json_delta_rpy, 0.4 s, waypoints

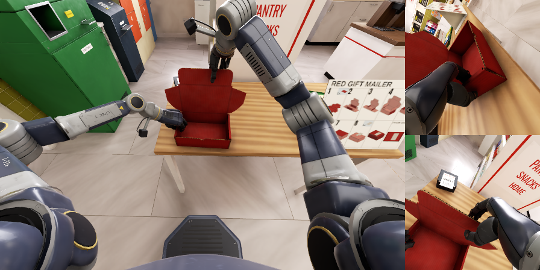R 612 -41 1070, 1 12 -99, 100 -6 1, 27, tips 15 26 124, 24 68 125, 6 68 125, -10 40 58, -21 39 59. L 536 115 841, 27 -9 -96, -2 99 -10, 3, tips 12 -39 123, 22 -56 124, 3 -58 124, -10 -44 56, -22 -42 51. Base. Head 0 52. Camera 104 0 1346, 62 0 -79, 0 -100 0

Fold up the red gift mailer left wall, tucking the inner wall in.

{"right": {"position": {"x": 3.6, "y": 2.1, "z": -36.5}, "rotation": {"roll": 0.7, "pitch": 1.3, "yaw": -0.5}, "grip": 0.00, "thumb": {"thumb_x": 2.2, "thumb_y": 28.2, "thumb_z": -9.7}, "index": {"index_x": -1.2, "index_y": -13.5, "index_z": -4.4}, "middle": {"middle_x": -0.6, "middle_y": -13.6, "middle_z": -5.0}, "ring": {"ring_x": -1.0, "ring_y": 1.5, "ring_z": 0.0}, "little": {"little_x": -0.2, "little_y": 0.6, "little_z": -4.1}}, "left": {"position": {"x": 0.6, "y": 0.4, "z": -7.6}, "rotation": {"roll": 0.0, "pitch": 0.6, "yaw": 0.0}, "grip": 0.00, "thumb": {"thumb_x": 6.9, "thumb_y": -31.7, "thumb_z": -16.0}, "index": {"index_x": -1.4, "index_y": 14.2, "index_z": -6.7}, "middle": {"middle_x": 2.0, "middle_y": 14.3, "middle_z": -7.1}, "ring": {"ring_x": -0.2, "ring_y": 0.4, "ring_z": 0.0}, "little": {"little_x": 0.4, "little_y": 0.0, "little_z": 0.0}}, "base": {"forward": -0.1, "left": 0.1, "turn_left": 0.0}, "head": {"pan": -0.1, "tilt": -0.1}}
